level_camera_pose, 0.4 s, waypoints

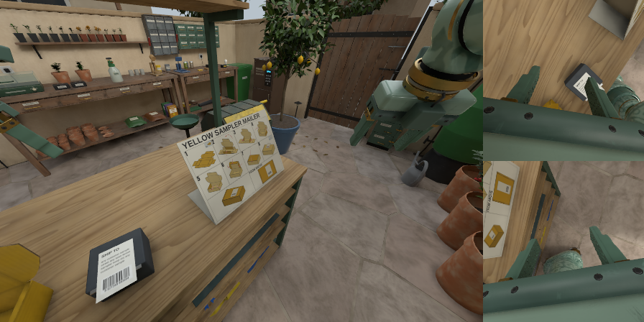R 290 175 298, 7 95 31, 97 0 -23, 76. L -397 169 275, 13 95 30, 89 2 -46, 69. Base. Head 0 37. Camera 513, 0 60 80, 100 0 0
R573544325507595531597500477076 L401542319513595530589502454069 B500500500 E500500

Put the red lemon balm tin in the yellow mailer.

R573544324 L401542318 B550463474
